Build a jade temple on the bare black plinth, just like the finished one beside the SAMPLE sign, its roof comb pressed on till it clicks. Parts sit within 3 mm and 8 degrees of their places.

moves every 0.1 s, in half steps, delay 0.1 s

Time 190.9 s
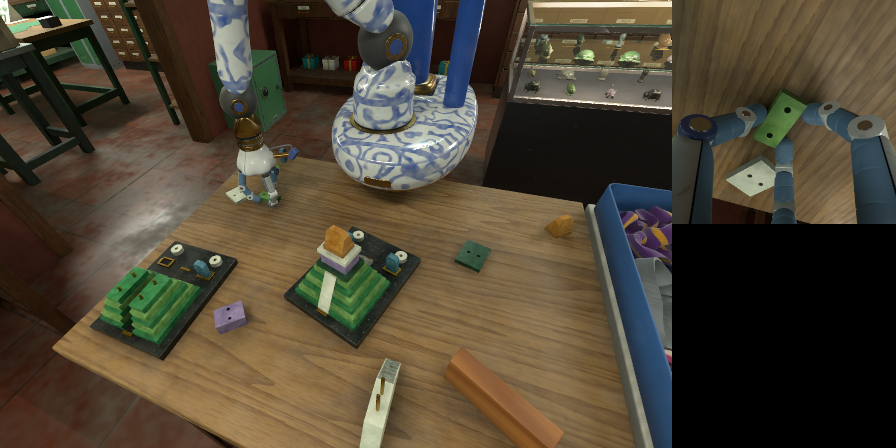C543 R445625411500600500459500409034t500474647i522513646m480512646e466484417

Rt500513495i487491494
Rt500515494i492491496m509491495
R500498500t500514495i498491498m503490497
R499484497500498500500i494492496m506492496
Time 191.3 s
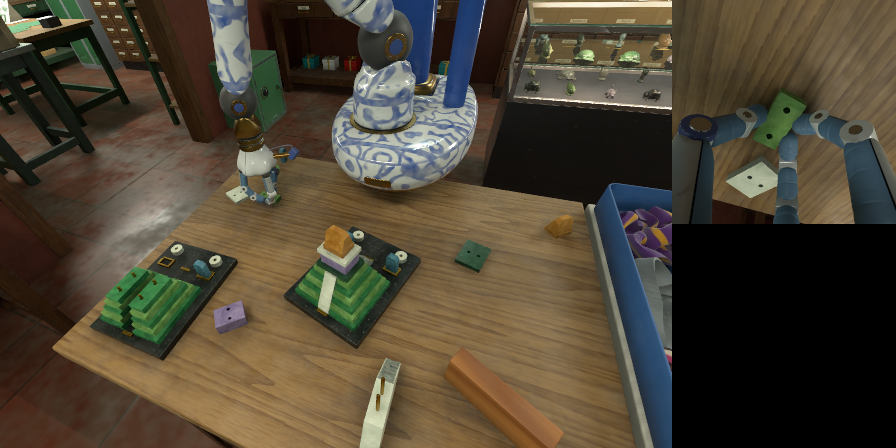C543 R445625411500600500460500409021t500475646i511511643m490511643e466484417

R496466489500494500500
R485450462500478500500
R474444434500464500500
R465448412502450501500
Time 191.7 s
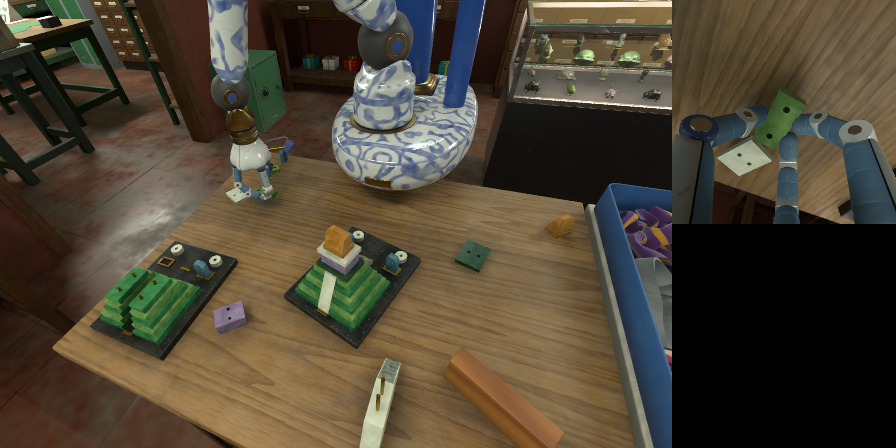C543 R443617406500600500470500405020t500475647i511511643m491511643e471480417

R459454400501442503500
R456460390499438502500
R455464387500438500500
R455470387500436500500
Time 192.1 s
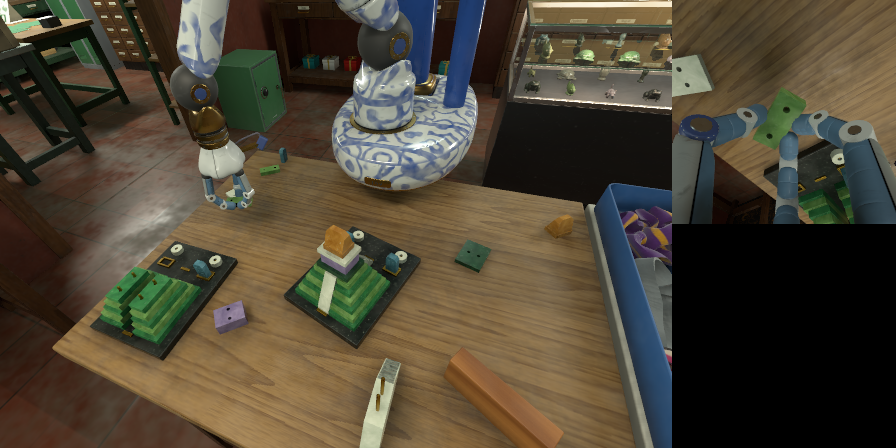C543 R434607385499600501511501401020t500475647i510511643m491511643e475479411

R455472387499436502500i495492496m504491496
R455476387499436502500
R455478383499434502500
R453482382499434502500
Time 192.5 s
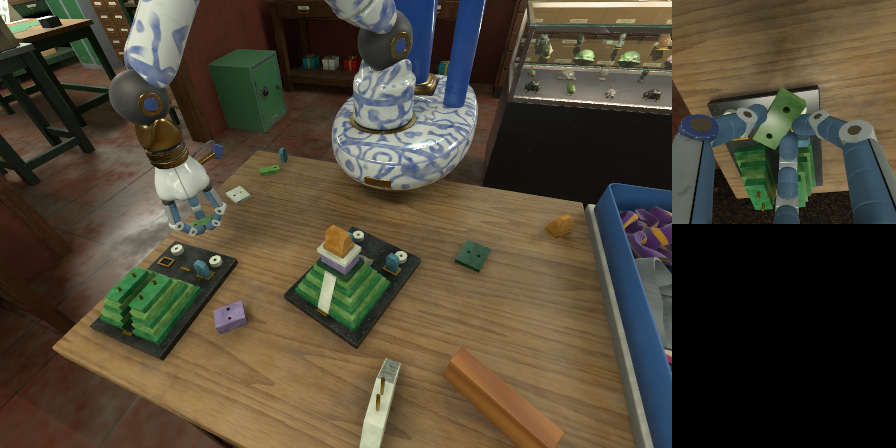C543 R425601361498600501555502417020t500475647i510510643m491511643e471485405

R455486387501438503500
R458492393501440503500
R462500404499446502500
R472508429499460502500
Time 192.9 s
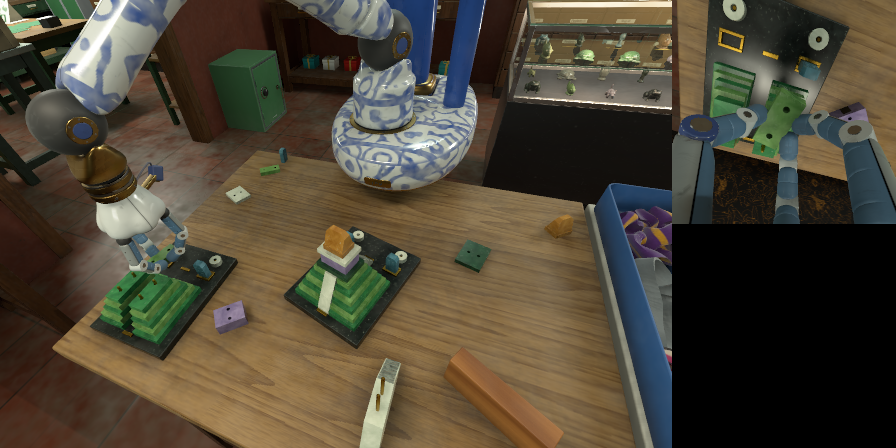C543 R416599337497600502586503449020t500475647i510510643m491511643e464498395

R482514456499474502500
R493510479
R496504494t500515494i496492497
hold
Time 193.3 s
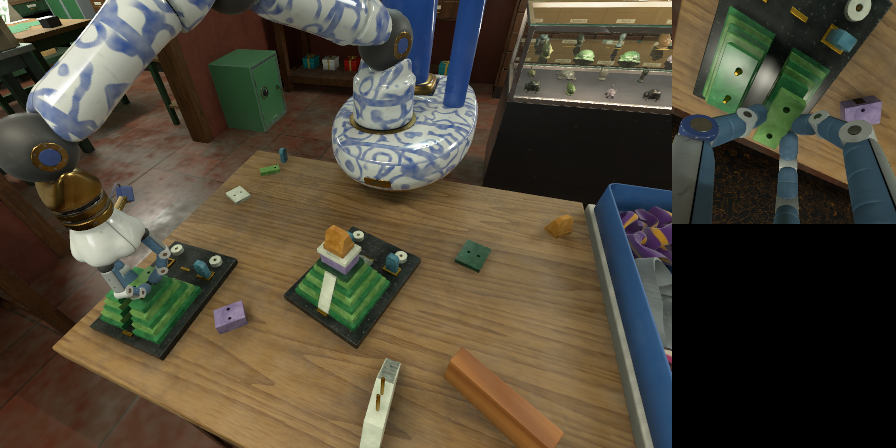C543 R412601329497600501593504464020t500475647i510510643m491511643e461509388

hold
Rm503490497
R500500500502500501500
R498500499505500503500
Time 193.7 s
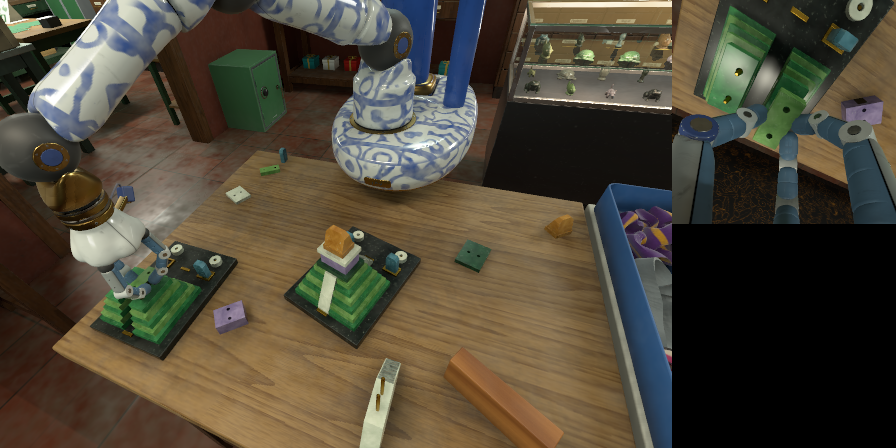C543 R412601329496600501593504464020t500475647i510510643m491510643e461509388

R498500499505500504500t500514494i495493496m505492496
R498500499505500504500
R497502501
R500508500
